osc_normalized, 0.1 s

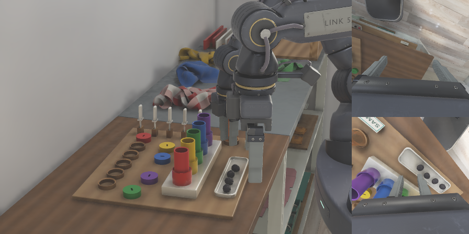R 393 -196 103, 0 0 -100, -55 84 0, 33. L 361 381 325, 0 0 -100, 0 100 0, 110. Base. Camera 415 1267 758, 8 -92 -37, -100 -7 -2

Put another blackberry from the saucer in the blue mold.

[-0.023, 0.037, -0.055, 0.000, 0.000, 0.000, 0.40, 0.000, 0.000, 0.000, 0.000, 0.000, 0.000, -1.00, 0.000, 0.000, 0.000]
